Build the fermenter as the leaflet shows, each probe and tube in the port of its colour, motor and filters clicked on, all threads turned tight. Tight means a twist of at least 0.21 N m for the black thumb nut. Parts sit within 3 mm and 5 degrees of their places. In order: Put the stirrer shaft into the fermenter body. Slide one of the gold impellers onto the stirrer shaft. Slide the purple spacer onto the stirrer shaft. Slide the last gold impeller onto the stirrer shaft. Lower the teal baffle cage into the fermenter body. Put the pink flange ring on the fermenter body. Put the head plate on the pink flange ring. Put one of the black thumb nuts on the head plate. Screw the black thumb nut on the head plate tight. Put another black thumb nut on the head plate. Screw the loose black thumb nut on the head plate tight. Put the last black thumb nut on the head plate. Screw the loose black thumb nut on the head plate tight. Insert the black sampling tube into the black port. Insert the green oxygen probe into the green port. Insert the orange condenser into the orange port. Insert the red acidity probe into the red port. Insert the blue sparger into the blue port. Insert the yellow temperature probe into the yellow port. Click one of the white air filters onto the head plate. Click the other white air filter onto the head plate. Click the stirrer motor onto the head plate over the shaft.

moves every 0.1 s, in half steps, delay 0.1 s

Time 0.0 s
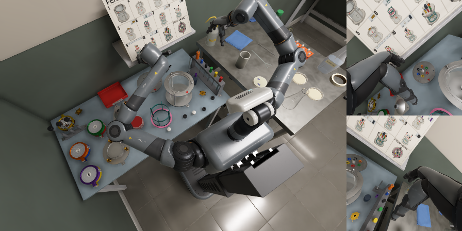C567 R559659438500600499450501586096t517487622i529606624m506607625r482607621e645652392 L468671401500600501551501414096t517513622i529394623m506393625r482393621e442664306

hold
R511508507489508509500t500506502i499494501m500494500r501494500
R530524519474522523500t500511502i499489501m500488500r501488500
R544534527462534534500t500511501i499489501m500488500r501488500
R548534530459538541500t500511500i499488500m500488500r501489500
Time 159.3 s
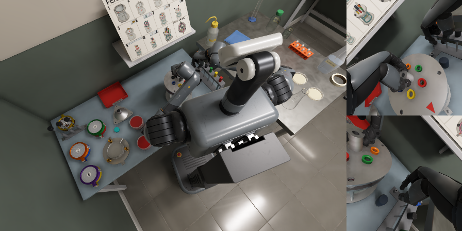C567 R540716437500600500423500564001t517534624i525559625m506544575r487540566e638667379 L509705408499600501537501407018t517472623i525435625m506438625r486457556e472696317

L502498496501502502500
L502498496
L501498497500498500500
L499498498
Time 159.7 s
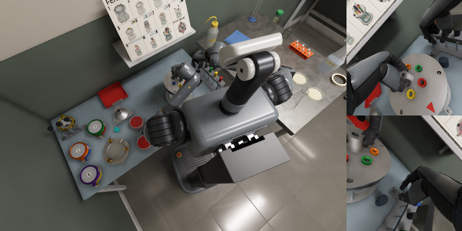C567 R540716437500600500423500564001t517534624i525559625m506544575r487540566e638667379 L509705408498600501536502407018t517472623i525435625m506438625r486457556e471696317

L499498498
L499498498
L499498498502502499500
L500498500
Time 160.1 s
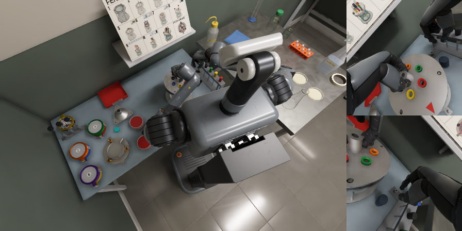C567 R540716437500600500423500564001t517534624i525559625m506544575r487540566e638667379 L509706408498600501537501407018t517472623i525435625m506438625r486457556e471696317

L502498499500500500500
hold
hold
hold
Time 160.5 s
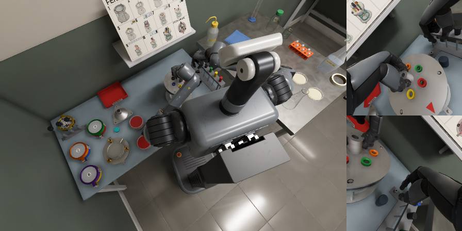C567 R540716437500600500423500564001t517534624i525559625m506544575r487540566e638667379 L509707408498600501537501407018t517472623i525435625m506438625r486457556e471696316

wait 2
L500504500
L500512500
L501508497
L501500497
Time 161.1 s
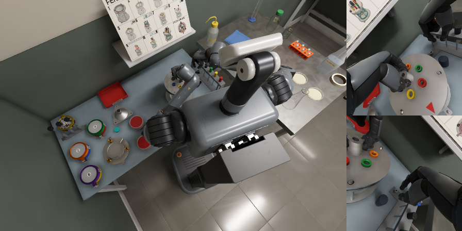C567 R540716437500600500423500564001t517534624i525559625m506544575r487540566e638667379 L509709408499600501537501407018t517472623i525435625m506438625r486457556e471696315

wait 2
L499502498t502484495i499509497m500508497
Lt500501500i500501500m500501500
Li500499500m500499500
Lt500502500i500499500m500498500
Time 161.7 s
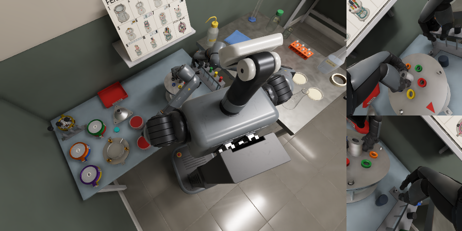C567 R540716437500600500423500564001t517534624i525559625m506544575r487540566e638667379 L509709408498600501537502407021t517473624i525434625m506437625r486457556e471696315

Lt500501500i500498500m500498500
Lt500502500i500497500m500497500
Lt500507500i501492500m500490500r500502504
Lt500506500r500503506
Lt500504500i500496500m500494500r500502507
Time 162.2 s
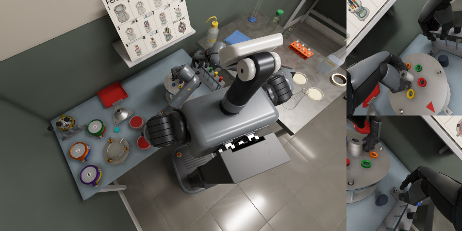C567 R540716437500600500423500564001t517534624i525559625m506544575r487540566e638667379 L509709408498600501537502407032t517478624i526428625m506430625r487458558e471696315

Li500500499r500501506
Li500501500r500500505
Li500501500
hold
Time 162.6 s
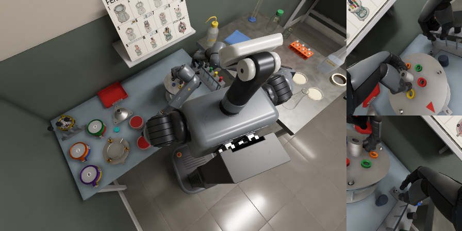C567 R540716437500600500423500564001t517534624i525559625m506544575r487540566e638667379 L509709408498600501537502407037t517480624i526426625m506427625r487460566e471696315

hold
hold
hold
L501500502
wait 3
Rt500499500i500502501m500500501
Rt499489502i501514503m500501511
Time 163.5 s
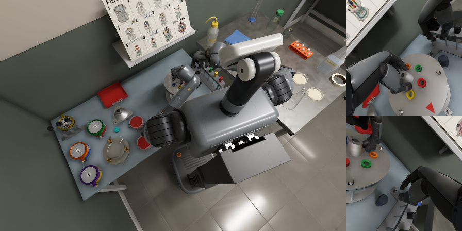C567 R540716437500600500423500564001t517534624i525559625m506544575r487540566e638667379 L509709408498600501537502407037t517480624i526427625m506427625r487460566e471696315

Rt499473502i503530503m500514533
Rt500460499i503537499m500544546
Rt501463497i503533496m500558538
Ri502519495m500546518
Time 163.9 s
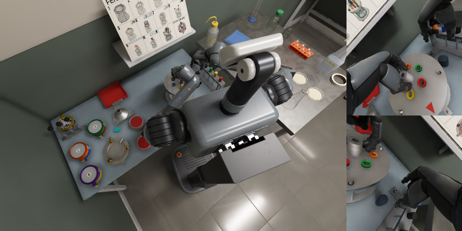C567 R540716437500600500423500564058t516504625i528592627m506566616r487540566e638667379 L509709408498600501537502407037t517480624i526427625m506427625r487460566e471696315

Rm500526502
Rm500511499
hold
hold
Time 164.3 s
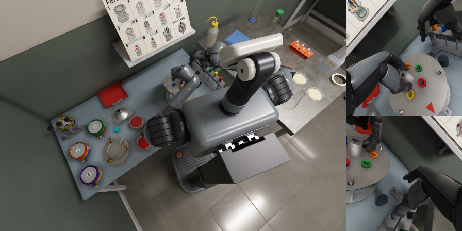C567 R540716437500600500423500564096t517488622i529602625m506605624r487540566e638667379 L509709408498600501537502407037t517480624i526427625m506427625r487460566e471696315

hold
Rm500501500
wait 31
R500494496t500511502i500498500m500495500 L498476501e496494512
R502488492t500517502i499492500m500490500 L495454499
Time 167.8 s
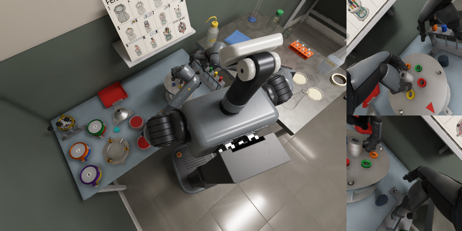C567 R540715437500600500423500564096t517488622i529602625m506607624r487540566e638667379 L509709408498600501537501407037t517480624i526427625m506427625r487460566e471696315

R504484491t500517501i499490499m500488500 L479450492
R503480489t500513500i499493499m500488500 L458458483
R502478487t500512500i499493499m500488500 L434472474
R502474485t500509500i499490500m500488500 L416484469
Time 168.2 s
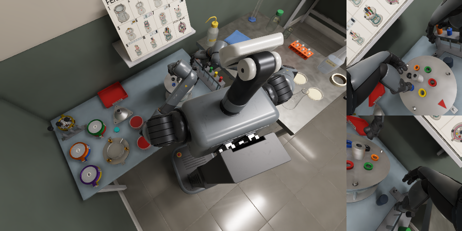C567 R541712435500600500423500564071t517505623i528591625m506595624r487540566e639666378 L504699406498600501537502407037t517480624i526427625m506427625r487460566e469695317

R503472486t500508500i499489500m500488500 L411490467
R505470485t500502500i500499500m500497500 L416494469e459494447
R505468485t500506500i500501500r500500499 L431498474
R506468487t499500500i500498500m500498500r500500501 L448498480
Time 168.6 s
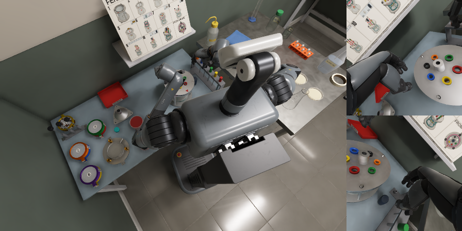C567 R542705431500600500423500564052t517515624i527583625m506582624r487540566e642663378 L483697399499600501537502407037t517480624i526427625m506427625r487460566e461694306

R504468488t500502500m500495500 L472498489
R504470488i500495500m500495500r500500501 L492500498
R507474489i500500499m500499500
R504478488t500505500i500498500m500499500r500500499
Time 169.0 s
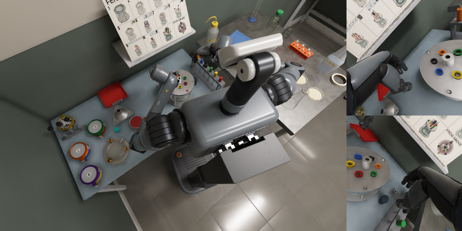C567 R543698429500600500423500564046t517516624i527579625m506579624r487540567e644660378 L478697397499600501537502407037t517480624i526427625m506427625r487460566e458694300

R504480488t499500500i500498500m500498500
R504482491t500502500
R504486491t500498500
R503488493
